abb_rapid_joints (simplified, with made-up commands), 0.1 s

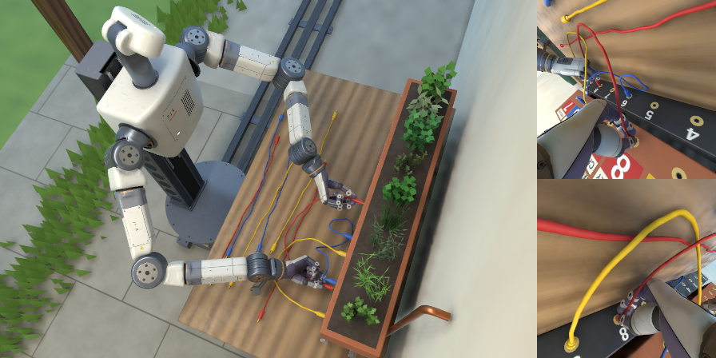R joints 46 50 -62 84 54 -21 -108, 713 -292 36, 98 -12 -14, -1 75 -66, 1, tips 15 39 125, 24 53 126, 6 58 126, -10 40 66, -22 39 60. L joints 63 19 -73 86 19 -47 -60, 714 -19 133, 98 11 -17, -1 84 54, 1, tips 16 -37 125, 24 -51 126, 6 -56 126, -10 -41 66, -21 -39 59. Torso joints 662. Base. Camera 800 -553 1422, -26 35 -90, 91 40 -10
T_ROB_R: MoveAbsJ [46.3,50.4,-62.2,84.0,53.8,-20.8,-108.5], v10, fine, tool0;
T_ROB_R: g_MoveTo 1.3;
T_ROB_R: Set_thumb [14.9,39.4,124.9];
T_ROB_R: Set_index [24.0,53.2,126.0];
T_ROB_R: Set_middle [6.5,58.3,125.7];
T_ROB_R: Set_ring [-9.7,40.0,66.0];
T_ROB_R: Set_little [-21.6,39.4,59.5];
T_ROB_L: MoveAbsJ [62.7,18.6,-73.5,86.4,19.2,-46.7,-60.3], v10, fine, tool0;
T_ROB_L: g_MoveTo 1.2;
T_ROB_L: Set_thumb [15.5,-37.4,124.9];
T_ROB_L: Set_index [23.8,-50.8,125.7];
T_ROB_L: Set_middle [6.5,-56.4,126.3];
T_ROB_L: Set_ring [-9.7,-40.6,66.1];
T_ROB_L: Set_little [-21.4,-39.3,59.5];
Set_torso [662.0];
Set_base [0.0,0.0,0.0];

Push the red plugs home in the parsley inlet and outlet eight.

T_ROB_R: MoveAbsJ [47.1,50.1,-62.6,83.4,54.8,-20.9,-109.1], v40, fine, tool0;
T_ROB_R: g_MoveTo 0.0;
T_ROB_R: Set_thumb [16.9,55.4,118.9];
T_ROB_R: Set_index [22.0,45.2,123.0];
T_ROB_R: Set_middle [5.5,46.3,121.7];
T_ROB_R: Set_ring [-9.7,40.0,63.0];
T_ROB_R: Set_little [-20.6,39.4,57.5];
T_ROB_L: MoveAbsJ [63.2,18.5,-73.4,86.0,19.9,-46.6,-60.7], v40, fine, tool0;
T_ROB_L: g_MoveTo 0.0;
T_ROB_L: Set_thumb [15.5,-50.4,120.9];
T_ROB_L: Set_index [21.8,-43.8,123.7];
T_ROB_L: Set_middle [6.3,-48.1,123.8];
T_ROB_L: Set_ring [-9.7,-40.6,63.3];
T_ROB_L: Set_little [-21.4,-39.3,56.5];
